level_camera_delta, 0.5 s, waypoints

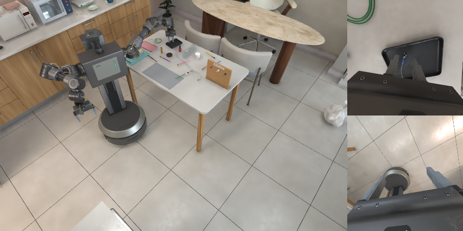R -662 1212 1004, 0 100 0, -85 0 -52, 110. L -81 1411 2248, 0 100 0, 98 0 22, 34. Base. Camera 1449, -3 77 63, 100 4 0

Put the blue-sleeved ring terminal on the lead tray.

R500500500 L499421500500500500513 B500500500
